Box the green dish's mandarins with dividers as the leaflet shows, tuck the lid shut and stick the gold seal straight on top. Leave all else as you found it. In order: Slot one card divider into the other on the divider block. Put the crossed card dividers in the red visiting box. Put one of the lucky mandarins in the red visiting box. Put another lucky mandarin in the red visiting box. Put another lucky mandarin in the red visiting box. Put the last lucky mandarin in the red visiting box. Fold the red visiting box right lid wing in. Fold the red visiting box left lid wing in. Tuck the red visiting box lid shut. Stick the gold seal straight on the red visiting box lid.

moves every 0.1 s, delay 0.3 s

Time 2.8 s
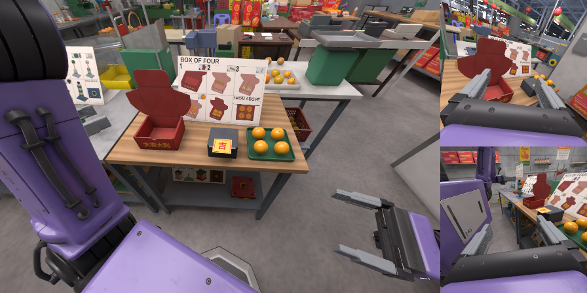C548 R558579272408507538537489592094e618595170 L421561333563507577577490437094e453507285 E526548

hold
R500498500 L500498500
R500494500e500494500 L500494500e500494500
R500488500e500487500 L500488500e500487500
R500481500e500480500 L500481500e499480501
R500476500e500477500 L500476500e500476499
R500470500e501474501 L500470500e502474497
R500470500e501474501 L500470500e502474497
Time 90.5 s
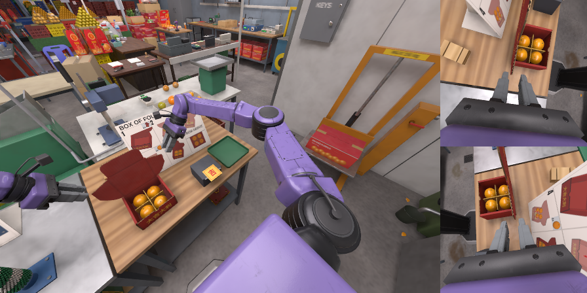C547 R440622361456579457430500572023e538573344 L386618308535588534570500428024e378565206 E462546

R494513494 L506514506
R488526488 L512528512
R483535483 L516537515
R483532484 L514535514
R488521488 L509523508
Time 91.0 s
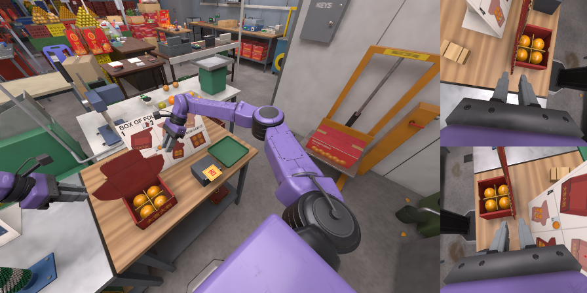C546 R439624360456579457430500572023e537575344 L387621309535588534570500428024e378567209 E462546

L504510503
hold
R501499500500500500477 L500499500501500500476
hold
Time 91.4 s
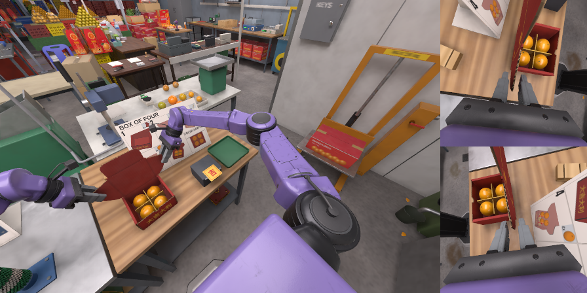C547 R434635354456579457430500572023e534578343 L392632313535588533570499428024e379570212 E462546

L500500500
R500500500
hold
hold
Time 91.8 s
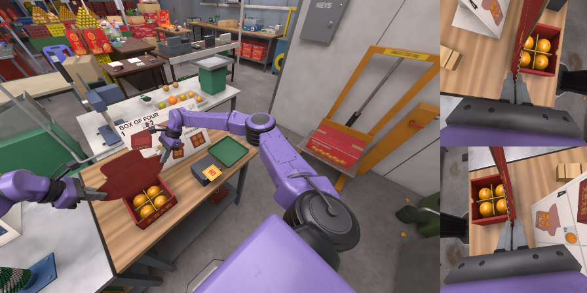C547 R434634354456579457430500572006e534578344 L391632313535587534570500428006e379571212 E462546

R503500498500508500500 L503500498500493500500
R505500495500515500500 L505500496500485500500
R506500493500521500500 L507500495500480500500
R506500492500521500500 L507500495499479499500
R505500492500521500500 L507500496499479499500
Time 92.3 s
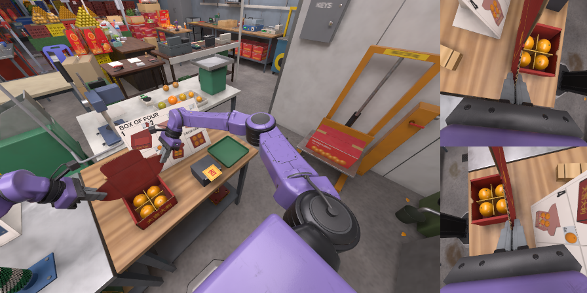C547 R435634354454579460434500575006e538578344 L392632313533587536573501432006e379570210 E462546

R504500491500521500500 L507500496499479499500
R504500490500521500500 L507500496499478500500
R503500489500521500500e517496499 L507500497499478500500e500495496
R502500490500521500500 L508500498499478500500e500497497
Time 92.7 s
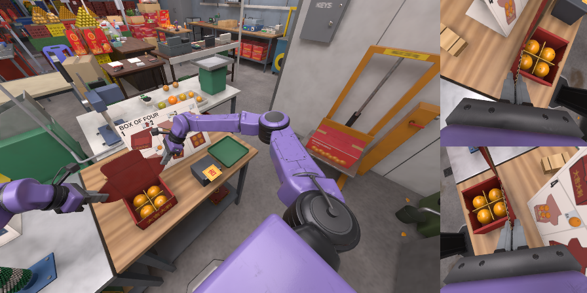C547 R436634351445579474457500590006e548577345 L394632311522587544589500454006e378568204 E462546

R501500490500521500500 L508500498499479500500e501496501
R501500490500521500500 L508500499500479500500
R500500489500521500500 L508500500500479500500
R499500489500521500500 L508500500500479500500
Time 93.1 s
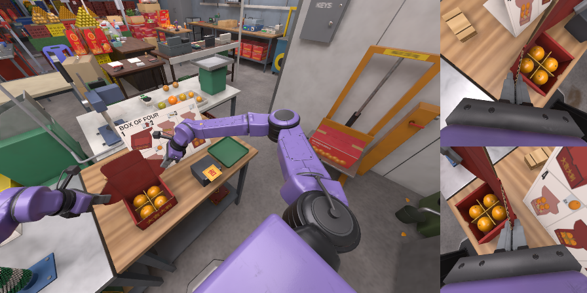C547 R438634348439579490483500599006e553575344 L397632310509587548598500480006e378567203 E462546

R498500490500521500500 L508500501500479500500
R499502490502521502500 L509501500502480502500
R500503489504521504500 L510502499504480503500
R500504488505520506500 L511503498506481505500
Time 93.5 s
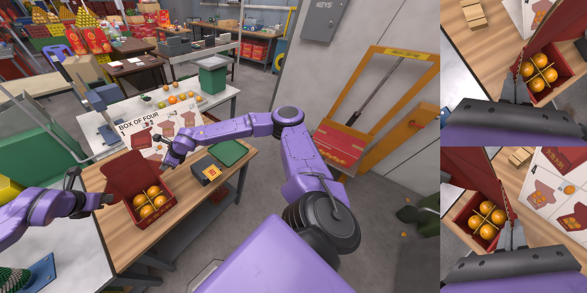C547 R438634344439579506510500600006e553572344 L399632310496587549600500507006e378564205 E462546

R499504488505520507500 L511503498506481505500
R499505488505520507500 L511504499507481504500
R498505489505520507500 L511504500507481504500
R498505490505520507500 L510504500507481504500
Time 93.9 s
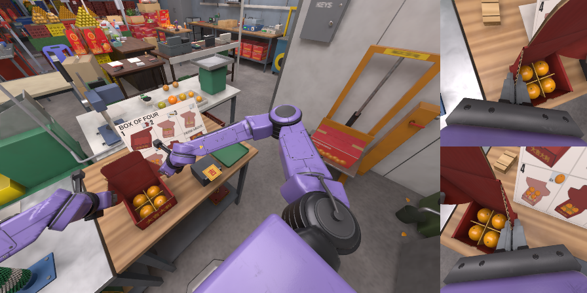C547 R438635340438574525535497594006e551573344 L403632309480584551595503532006e379563210 E462546

R497505490504519508500 L510504500508481504500
R497506490504519509500 L510505500509481504500
R498507490505518510500 L510506500510482504500
R500508491508514512500 L510507498511487507500
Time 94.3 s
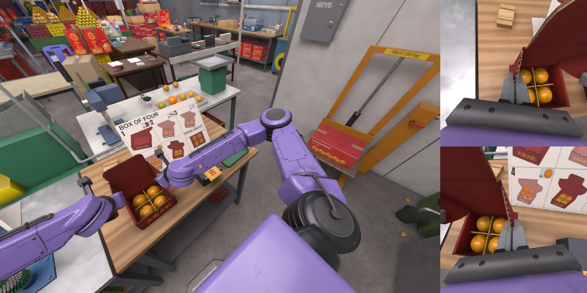C546 R438636336440567545557497582006e542575345 L407634309463577552584503554006e382562218 E462546

R502511493510509513500 L509509496513492510500
R504513494513504514500 L509512494514497512500
R505514494515502514500 L509513494515499514500
R505515495516501514500 L508514493514500514500
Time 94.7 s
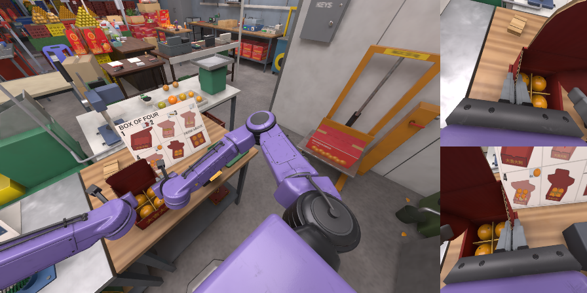C547 R437639333442554561573501569006e533579343 L410636309448566553571499570006e386563228 E462546

R504514496514500514500 L507513494514500514510
R503510498510500509500 L504510496510500510500
R502506499
hold
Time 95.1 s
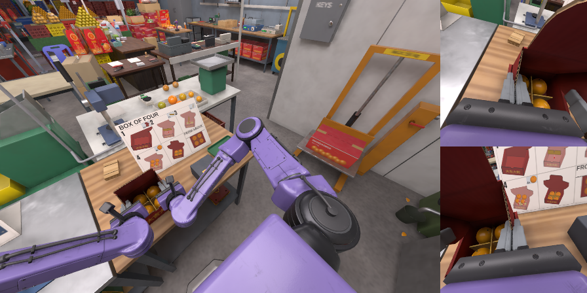C547 R439644331435531570574502567006e525584341 L413641306437546563570498571011e392564239 E462546

hold
hold
hold
L508495492
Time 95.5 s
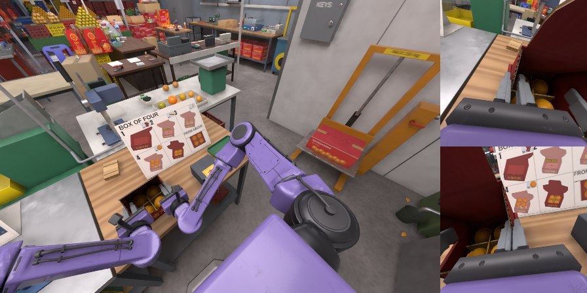C547 R439646330433522571573502568006e524586340 L413643306434537566570498571016e395565242 E462546

L516490484
L523487478
L523485478499500500500
L522480485493501503500
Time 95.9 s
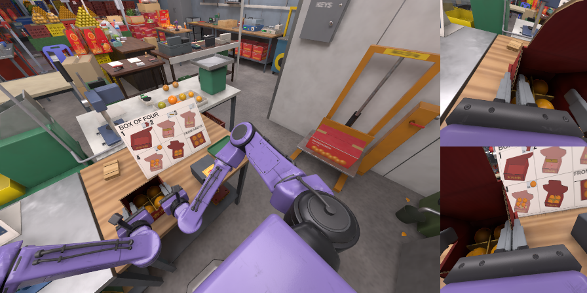C547 R439646330434522571574502568006e524586340 L415642304434537566570498571016e396563243 E462546

L520473493486501507500
L519469499481502510500
L518467501480503510511
L518467501479503509500
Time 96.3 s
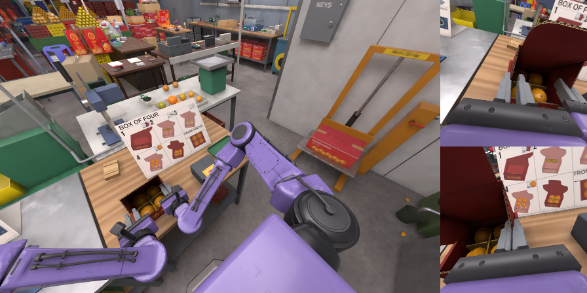C546 R439646330434522571574502568006e524586340 L423635297434539565571502571016e400557245 E462546

L517466502479504508507
L516465503479505507500
L515465505480506505505
L514465506480507504500
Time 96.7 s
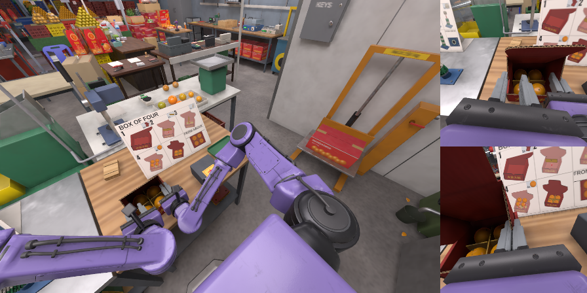C546 R439646330434522571574502568006e523586340 L430623297431546556571529564032e404547245 E462546

L512465508480508503507
L509465510480509502500
L506466512481510502504
L503468513481512501500
